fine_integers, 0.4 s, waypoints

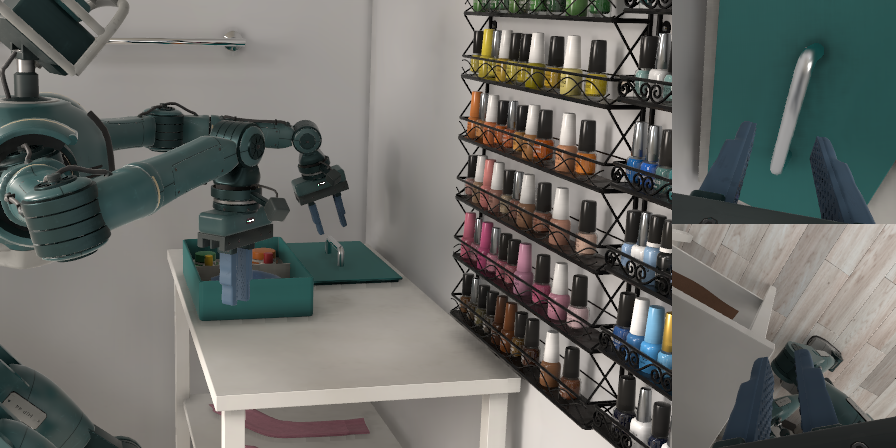R 318 -340 871, 0 0 -100, -70 -71 0, 18. L 635 469 792, 31 13 -94, -95 -1 -31, 42. Base. Camera 128 -1768 1273, 22 95 -20, 98 -22 2
31830,-33958,87121,29029,-11960,-7,1789,63463,46941,79230,-20217,19681,-1962,4233,0,0,0

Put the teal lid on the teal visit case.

31815,-33961,87136,29031,-11962,-5,1789,64929,47700,73810,-20300,19533,-1960,4233,-2,5,1
